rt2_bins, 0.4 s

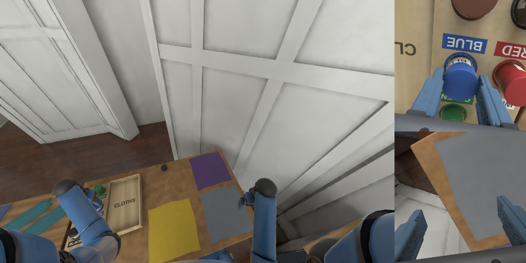R 337 -285 120, 0 0 -100, 0 100 0, 94. L 381 555 80, 0 0 -100, -24 97 0, 43. Base. Camera 132 -3 874, 71 -3 -71, -4 -100 0

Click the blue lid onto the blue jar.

0 128 128 128 128 128 128 0 128 128 124 128 128 128 164 128 128 128
